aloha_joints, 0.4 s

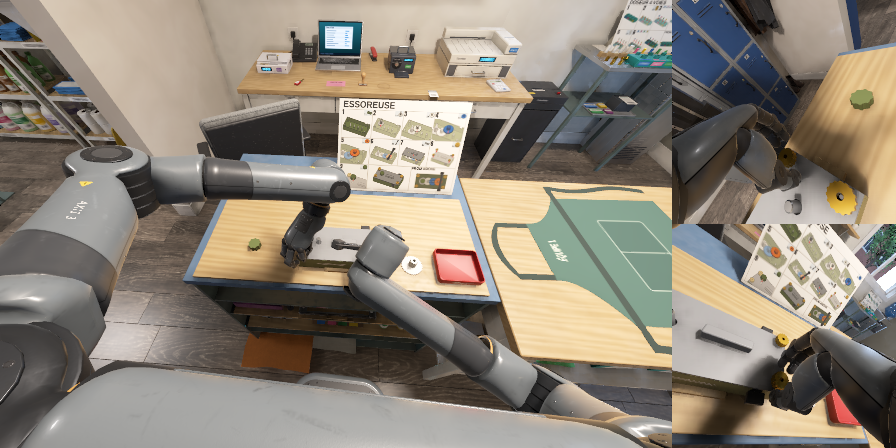R joints 13 26 -54 121 -11 -97 75, 454 -67 83, 0 0 -100, 96 -29 0, 35, tips 17 21 124, 26 72 124, 6 73 125, -13 41 67. L joints 70 45 -84 101 102 -102 -138, 444 137 81, 0 0 -100, 88 -48 0, 46, tips 17 -15 124, 26 -78 125, 6 -78 124, -13 -40 67. Torso joints 746. Base. Head 6 53. Camera 124 8 642, 60 6 -80, 10 -99 0
[1.229, 0.779, -1.463, 1.759, 1.786, -1.774, -2.409, 0.48, 0.017, -0.015, 0.124, 0.026, -0.078, 0.125, 0.006, -0.078, 0.124, -0.013, -0.040, 0.067, 0.224, 0.447, -0.942, 2.107, -0.193, -1.702, 1.305, 0.36, 0.017, 0.021, 0.124, 0.026, 0.072, 0.124, 0.006, 0.073, 0.125, -0.013, 0.041, 0.067, 0.746, 0.000, 0.000, 0.000, 0.105, 0.927]

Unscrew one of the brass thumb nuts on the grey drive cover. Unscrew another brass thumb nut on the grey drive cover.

[1.227, 0.781, -1.456, 1.753, 1.790, -1.771, -2.411, 0.34, 0.017, -0.022, 0.124, 0.026, -0.069, 0.125, 0.006, -0.070, 0.124, -0.013, -0.040, 0.067, 0.222, 0.451, -0.944, 2.111, -0.191, -1.697, 1.300, 0.23, 0.017, 0.028, 0.124, 0.026, 0.066, 0.124, 0.006, 0.064, 0.125, -0.013, 0.041, 0.067, 0.746, 0.000, 0.000, 0.000, 0.105, 0.927]
